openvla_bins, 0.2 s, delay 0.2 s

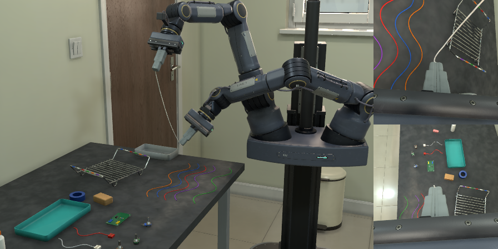R -101 -192 1573, -32 89 -33, -91 -20 36, 0. L -15 66 1804, -65 75 -9, -75 -62 23, 0. Camera 677, -1 -96 -27

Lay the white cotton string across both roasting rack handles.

131 114 153 113 139 134 0 116 130 129 122 131 136 0
